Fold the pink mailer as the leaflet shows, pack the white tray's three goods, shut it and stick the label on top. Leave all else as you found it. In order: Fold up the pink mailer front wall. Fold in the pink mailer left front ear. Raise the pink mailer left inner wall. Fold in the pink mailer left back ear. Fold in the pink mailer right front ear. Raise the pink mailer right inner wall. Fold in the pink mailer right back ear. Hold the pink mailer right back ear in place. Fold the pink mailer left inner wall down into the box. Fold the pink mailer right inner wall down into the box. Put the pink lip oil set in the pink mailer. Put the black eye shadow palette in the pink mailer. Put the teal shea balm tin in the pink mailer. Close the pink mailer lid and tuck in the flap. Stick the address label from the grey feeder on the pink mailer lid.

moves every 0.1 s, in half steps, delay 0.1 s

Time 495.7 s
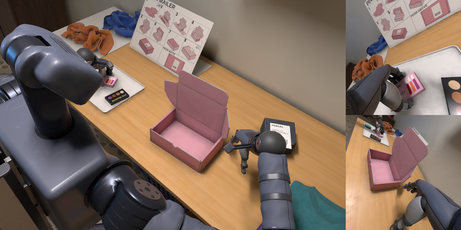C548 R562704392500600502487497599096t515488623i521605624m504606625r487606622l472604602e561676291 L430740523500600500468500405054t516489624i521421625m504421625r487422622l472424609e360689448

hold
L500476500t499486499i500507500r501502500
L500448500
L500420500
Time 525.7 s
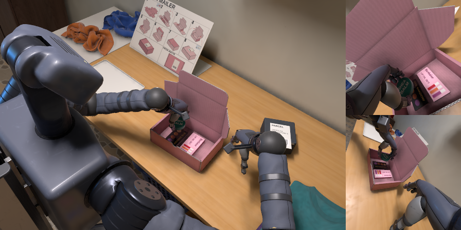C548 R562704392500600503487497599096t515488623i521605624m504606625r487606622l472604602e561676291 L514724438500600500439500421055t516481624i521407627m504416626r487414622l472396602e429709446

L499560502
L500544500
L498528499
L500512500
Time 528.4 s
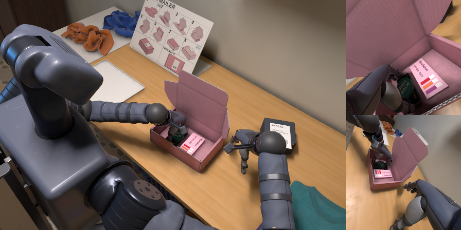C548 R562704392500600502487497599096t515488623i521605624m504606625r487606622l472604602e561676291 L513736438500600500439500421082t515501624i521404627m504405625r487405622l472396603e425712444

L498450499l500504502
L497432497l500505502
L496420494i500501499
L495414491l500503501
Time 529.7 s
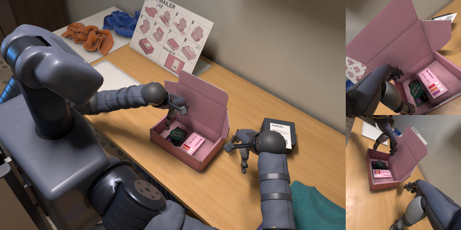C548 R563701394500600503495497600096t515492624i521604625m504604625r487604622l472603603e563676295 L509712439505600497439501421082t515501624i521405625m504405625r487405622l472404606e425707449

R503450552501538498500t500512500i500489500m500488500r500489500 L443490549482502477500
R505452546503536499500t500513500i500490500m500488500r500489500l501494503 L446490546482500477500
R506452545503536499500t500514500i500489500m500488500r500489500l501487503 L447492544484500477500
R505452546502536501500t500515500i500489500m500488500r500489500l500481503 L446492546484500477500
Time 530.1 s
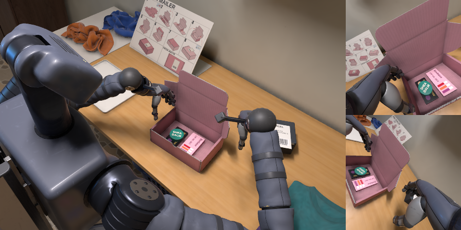C548 R564690405501600504522496597063t515510624i521588626m504588625r487588622l472594607e565675308 L498710449523596483439501421082t515501624i521405625m504405625r487405622l472404606e402708451

R502452549500536500500t500511500i500489500m500488500r500488500 L447492549482500477500
R499452552501538498500t500503500i500488500m500488500r500488500l500489500 L454492549483500475500
R492454558501536498500t500501500i500495500m500495500r500495500l500497500 L460492550485500476500
R470462566501530498500t500498500i500497500r500495500l500496500 L471492550484500477500
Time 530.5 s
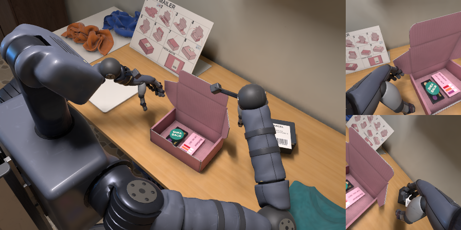C548 R564680416502600504549496587037t515521624i521573626m504573626r487574622l472575610e566671326 L488707459539588472438502421082t515501624i521405625m504405625r487405622l472404606e381705448

R447472573501524498500t501509498i500495499m500498499 L482492555482500477500
R430486574t500502500i500497500m500497500 L494494561482500477500
R419498569500504500500t501509498i500494498m500497499 L507494562484500477500
R416504565t501518495i499489497m500494498 L520494562484500477500
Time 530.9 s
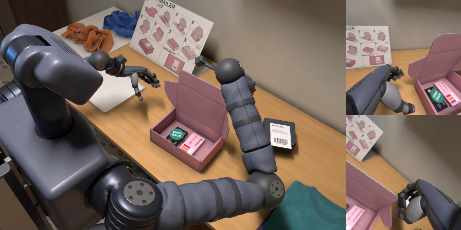C548 R552675432503600504560495580030t515525624i521570625m504570625r487571622l472572610e561668347 L485705471553575461439503421082t515501624i521405625m504405625r487405622l472404606e375704446

R417504563t500498500i500501500m499500500e463490578 L532492565484500477500
R417502563t499492502m500501501e464482571 L540492566484500477500
R419504562t499488503e467464564 L547494567484500477500
R431502552e476450548 L549494566486500478500
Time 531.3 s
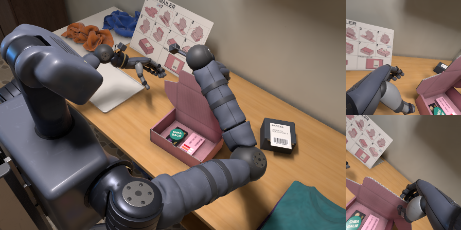C548 R536676444503600504561495579025t515529623i521567625m504569625r487571622l472572610e555666360 L492703483564561453439503421082t515501624i521405625m504405625r487405622l472404606e382706448

R447500540e483452534 L547494561488500479500
R473500521e489472519 L530496535492500488500
R493500506e498490504 L510500511497498497500
hold
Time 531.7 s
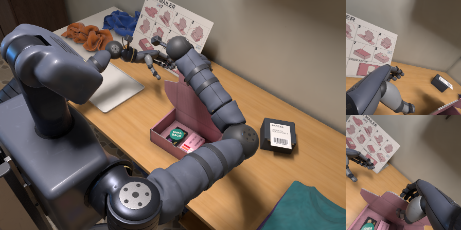C548 R524676453503600503561495579031t515524624i521570625m504570625r487571622l472572610e550656368 L501702496571547447439504421082t515501624i521405625m504405625r487405622l472404606e396707451

R499498497
L498500499500500500500
L500500500
hold
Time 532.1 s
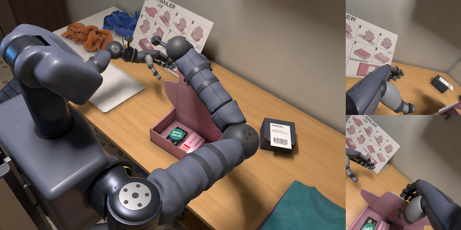C548 R524676453503600504561495579031t515524624i521570625m504570625r487571622l472572610e550656368 L501702495571547448439505421082t515501624i521405625m504405625r487405622l472404606e395707450

R503500499
hold
hold
hold
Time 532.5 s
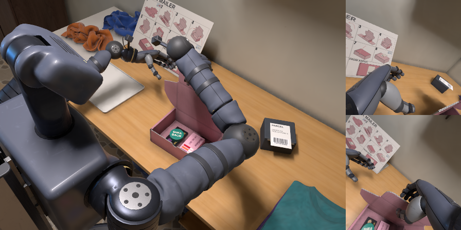C548 R525676453503600504561495579031t515524624i521570625m504570625r487571622l472572610e551656368 L501702496571547448439504421082t515501624i521405625m504405625r487405622l472404606e395707450

Rt500505500i500496500m500495500r500494500l500495500 L503500493t500492500i500509500m500508500r500508500l500504502
R501500498503502499500 L509500484t500488500i500513500m500512500r500511500l501507503
Ri500496500m500495500r500494500l501495500 L513500480t500489500i500513500m500512500r500511500l501508503
Rt500504500i500496500m500495500r500494500l501494500 L513500482t500496500i500505500m500505500r500505500l500510501
Rt500503500i500496500m500495500r500494500l500494500 L512500483t500497500i500503500m500504500r500505500l500504500
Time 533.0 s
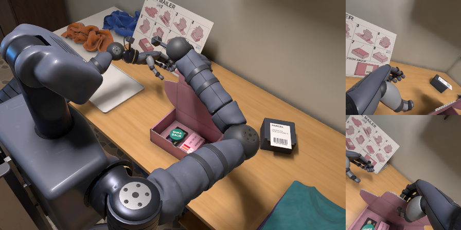C548 R525676453504600505561494579021t515529624i521566625m504565625r487564622l472567610e551657367 L503702492571547448439504421058t515490624i521418625m504417626r487416622l473411609e396708450

Rt500503500i500496500m500495500r500494500l500494500 L511500481t500497500l500503499
Rt500503500i500496500m500495500r500494499l500494500 L511500481t500501500i500501500m500501500l500501500
Rt500504500i500496500m500495500r500494500l500494500 L513500482t500492500i500505500m500503500
Rt500504500i500495500m500495500r500494500l500494499 L513498482t500498500i500501500m500501500
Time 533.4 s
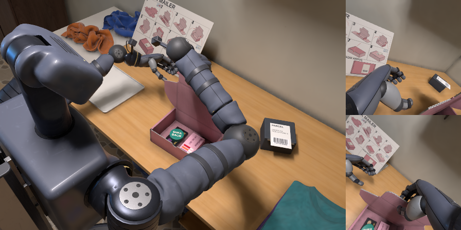C548 R525676453504600505561494579012t515533624i521561625m504558625r487557622l472559610e551657367 L505702489571547448439505421055t515489625i521419625m504419626r487419622l473416609e397709448

Rt500504500i500495500m500495500r500495500l500495499 L513500482t500491499i500504500m500503499
Rt500504500i500495500m500495500 L513500482t500502500i500498500m500499500
Rt500504500i500495500m500496500 L513500482
Rt500499500i500495500 L511500481501502498500
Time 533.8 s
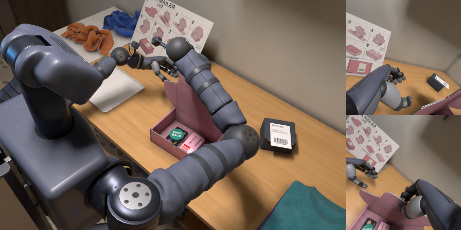C548 R525676453504600505561494579003t515536624i521556625m504553626r487552622l472554609e551657367 L508702485571547448439504421046t515483624i521422625m504421625r487419622l473417609e397710448

Rt500507498i499497499m500498499r501498499l500497500 L508500482
Rt502521491i499491495m500494496r501496498 L497500481500500500500
Rt504533484i499486492m500492495r501495498 L486500476
Rt505534482i499485492m501491495l501499500 L476502465
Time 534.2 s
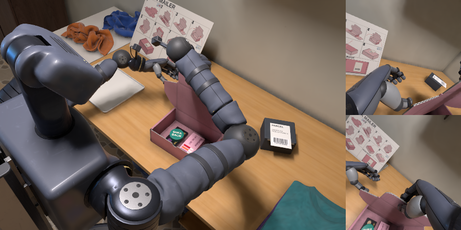C548 R525676453504600505561494579000t515537624i521551625m504552626r488552622l472551609e551657367 L509702481571547448439505421052t515487625i521420625m504420626r487419622l473417609e397711446

Rm501490495l501498500 L477502454
Rt504534483 L484502447
Rt504533483r501494497l501497499 L498502446
Rl502496499 L512502448t500504500
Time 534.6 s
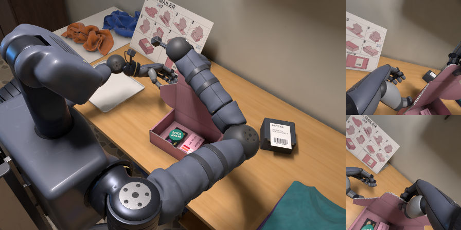C548 R525676453504600504561494579000t515539624i522551624m504551625r487552622l472552610e551657367 L505702471571547448439505421048t515483624i521420625m504420626r487419622l473417609e390714441

L525502454t500506500
L534502463t500507500
L536500473
L539500482t501505500
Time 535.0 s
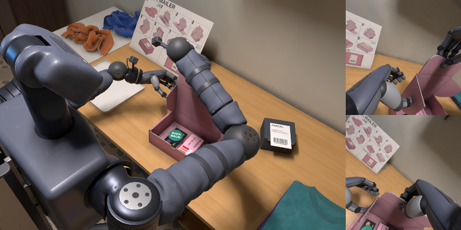C548 R525676452504600504561494579000t515539624i521551624m504551625r488551621l472551610e551657367 L510703462571547448439505421052t514487624i521420625m504420626r487419622l473417609e395716439

L539500491
L537500497t502501500
L531500503
Rr501496498l501497499 L519498502t503498501
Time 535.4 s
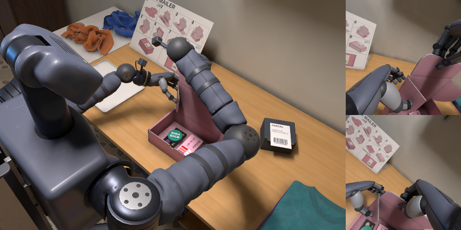C548 R525676452504600505561494579000t515539624i522551624m504551625r488550621l472550609e551657367 L518703461571547447438505421056t514491624i521420625m504420626r487419622l473417609e402717439

hold
R497500501500500500500 L502500501t503496501
Lt502496500
Lt502495500
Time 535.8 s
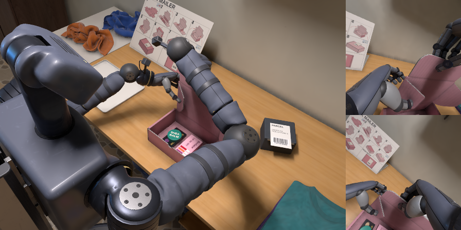C548 R525676453504600505561494579000t516539624i522552624m504551625r488550621l472549609e551657367 L519703461571547447439505421055t515490625i521420625m504420626r487419622l473417609e403717439

hold
Rr500498499l501499499 Lt502496500
Lt502496500
hold
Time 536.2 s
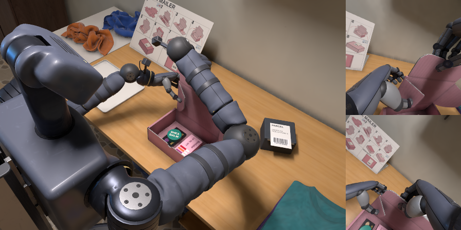C548 R525676453504600505561494579000t516540624i522552624m504551625r488550621l472548609e551657367 L519703461571547448439505421053t515488625i521420625m504420626r487419622l473417609e403717439

R499500497503500497500 Lt501499500i500505500m500505500r500505500l500504500
R494502493517500488500 L502498501497500501500t500500499
R493504490527502479500 L504498500496500505500t500501500i500505500m500505500r500505500l500504500
R492506488528502477500 L504500500496500505500i500505500m500506500r500506500l500504500
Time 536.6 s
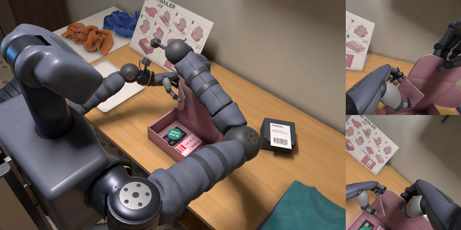C548 R525676452508599510560487579000t516540624i522552625m504551625r488550621l472548609e552658366 L520703461571547447439504421050t515488624i521423625m504423626r487423622l473420609e403717439

R492508490530500478500 L504500500497500503500i500505500m500506500l500504500
R492510490530500476500 L502502501496500505500i500505500m500506500r500506500l500504500
R492512490530500476500 L504502500496500505500i500505500m500506500r500506500l500504500
R493516492530502478500e506516487 L504500500494498504500i500505500m500506500r500506500l500504500
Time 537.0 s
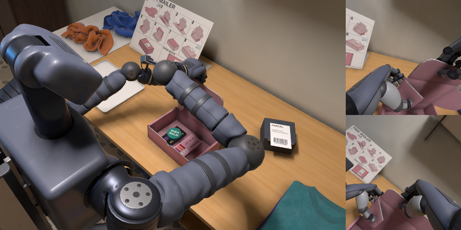C548 R523677450526590534555457572000t516540623i522553625m504551625r488550621l472550609e555663361 L520703461569548445438499421044t514490624i521430625m504431626r487430622l472425609e405716441

R494520493530502478500 L504500500i500505500m500506500r500506500l500504500
R496524494530502478500 L505500502497500503500i500505500m500506500r500506500l500505500
R498526495530502478500t503530484i498482491m501489494l502495498 L505502502494500504500i500505500m500506500r500506500l500505500
R501530498528502477500 L505502502494500504500i500505500m500506500r500506500l500505500
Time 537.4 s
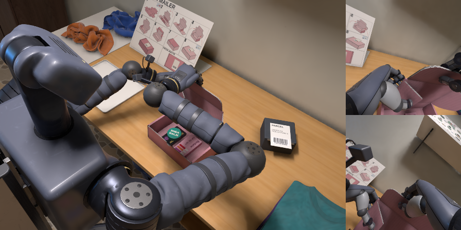C548 R522677449541575553545433559000t516541623i522554625m504551625r488551621l472552610e555666359 L521702461568547444439495421038t513490625i521436625m504438626r487438622l472431609e406716441

R503534499529502480500e496528494 L505502502496500505500i500505500m500506500r500506500l500506500
R503536497529502480500e496528494 L505502502496500505500i500505500m500506500r500506500l500506500
R505534498530502478500e493530497 L506502501496500505500i500505500m500506500r500506500l500506500
R504532500531502479500e489530500 L506502501496500505500i500505500m500505499r500501499l500506500
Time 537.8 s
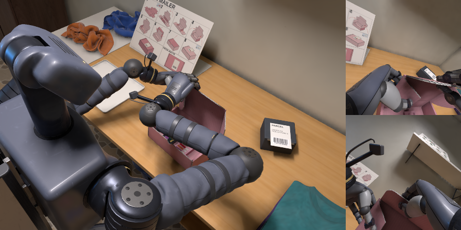C548 R521681449552554567532416543000t515541623i519553625m502551625r488551621l472550609e554671358 L521702461567547442439491421030t514489625i521442626m504445626r487444623l472438610e408715443

R506532501531502481500e488530501 L506502501494500504500i500505500m500501499l500506500
R506532501531500481500e486530502 L506502501494500504500t500494500i500504500m500503499r501503499l500507500
R507532503531500479500e484528506 L504502500496500505500t501481498i500505498m501506498r501503499l501504500
R507532503531500479500e479540502 L504502500496500505500t502468493i499511494m501510495r501504498l501503499
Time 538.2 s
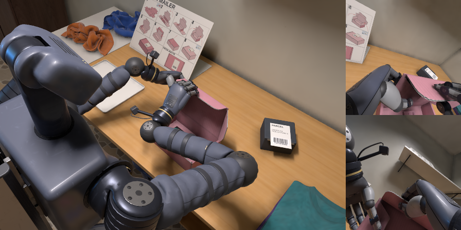C548 R521685449559528576516404523000t515540623i519552624m502551625r488551621l472550609e551676359 L522702462565547441439486422026t515488625i521447626m503446626r487445622l471444610e409714444

R506530505531500479500i500484493m502488493e477558492 L504502502494500504500t503460487i498518490m501513493r501506497l502504499
R508528506531500481500e471568487 L504500502495500502500t503471490m501513493l501504499
R507524508527500484500i499486493m503488493e473558488 L504498502497500503500t502477491i498520491m502516493r500501500l500502499
R505516504515500491500 Lt502476491i497521490m503517493l500501500
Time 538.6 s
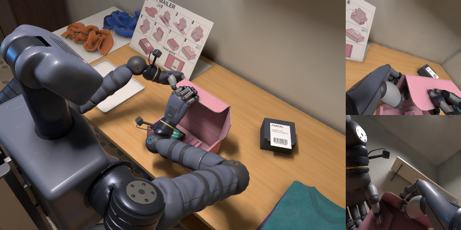C548 R523689449561501579500400502000t515538624i527550624m502550624r488551621l472550609e547688357 L523703463564546439440482422002t516467622i522450624m503450624r488449620l473448609e411714444

Rt504533483i493489494r500498499l501497499 Li497521490r500501500
Lt503476490i498519490m502514492
L500498496
R502498501497502503500t503521492i498492497m503492496r500498499l502498499 L498498495501500498500
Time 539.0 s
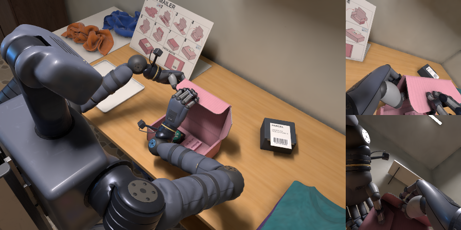C548 R522690450561497579497400498000t514539623i522551624m502551624r487551621l471550609e546689357 L523703463564547439440481422002t515469623i521452624m504452626r488450620l473449609e411713445

R497488497486502511500t501503499i502498499m501498499r500499500l501499500 L497500492504500495500t502475490r500501500l500501500
R493480490478502521500t501498500i503500500m500501500r500501500l501501500 L494500489508500493500
R491476487474500523500t501497500i502502500m499502500r500502500l500502500 L493500486510500493500
R494476484472500523500t500497500i502503500m499503500r500504500l499504500 L494500489510500493500
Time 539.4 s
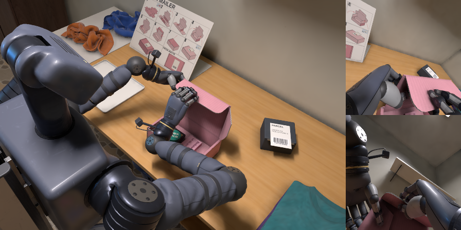C548 R521687448561512578507401510001t514536624i525552624m502552625r487552622l471551610e549688354 L522703462566547441439486422002t515469623i521452624m504453625r488450620l473449609e409715443

R499470482472500523500t500494500i501506500m499508500r501508500l500507499e520478489 L495502491508500493500
R507466479470502524500t500487500i501515500m499514499r501515500l501522500e522472490 L495502491509500491500
R508460477470502524500t501480501i496527500m501524500r500522501l501523500e520474489 L493502490510500492500
R511458476470500524500t501480501i497523501m501522501r499522500l500522500e520472489 L493504490510500493500r500501500l500501499
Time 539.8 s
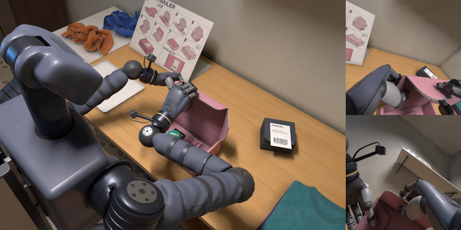C548 R521682444557540572524408531021t514527624i526563625m501563624r487564622l471566610e553683352 L521703460568547444439496421002t516470623i521453624m504453625r488450620l473450609e405717440

R511460474470500524500i498515501r500514500l500515499e521468492 L495504491510500493500
R516462474471500524500i498505500m502507500r500508499l501509499e519468491 L497504492509500495500
R520466474471498524500i498501500e519470487 L498506495
R531476470471496524500l501501500e527472468
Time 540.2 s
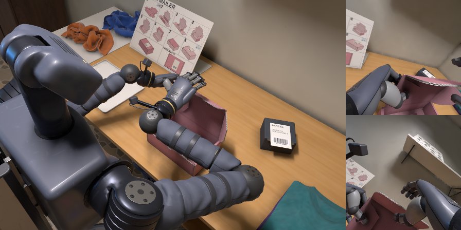C548 R523674438547564561539423550057t515511625i523583625m503582625r487582622l472585609e557676349 L520702459571547447439503421002t516470623i521453624m504453625r488451620l473451608e403718439

R551492464475492526500i499500500e533480436 L501506498500500500500t501475490r500502499
R571506459481486529500e540484395
R587520453483482532500e537486363
R595526450485482533500e527482352
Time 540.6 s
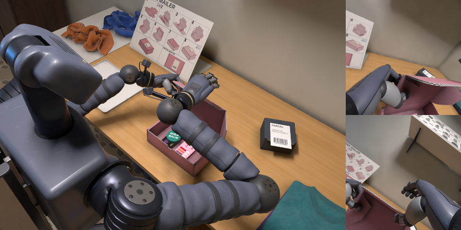C548 R535674429528581551548442566058t515510625i521583625m504583625r487584621l473585609e565672328 L519702458571547447438504421002t516470623i521453624m504453625r488452620l473451608e403718439

R596530451486482531500e514476357
R591532453486482531500e504470375
R582536458488482532500e496468402
R571540464488482532500
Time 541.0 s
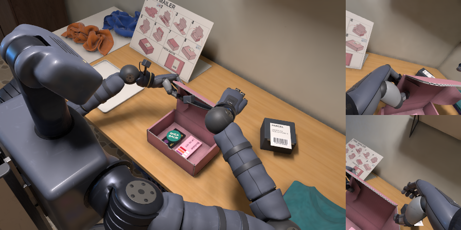C548 R552680420504589544550460577058t515510625i521583625m504583625r487584621l473585609e567668306 L519702458571547447438504421002t516470623i521453624m504453625r488452620l473451608e403718439

R554546472488480532500 Lt500474490m502513492
R540552479488480532500
R529558484486482531500
R521562488486482531500
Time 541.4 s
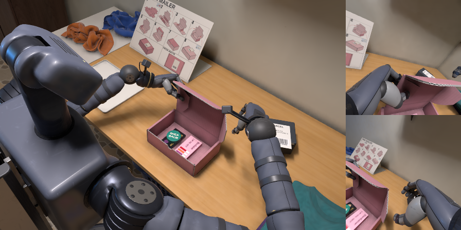C548 R564690413477591535545478586058t515510625i521583625m504583625r487584621l473585609e566664295 L519702458571547447438504421002t516470623i521453624m503453625r488452620l473451608e403718439

R513564491486482531500
R498556495488484527500
R470538508492488518500
R458520516496494509500 Lt499475490i498517491r501503499
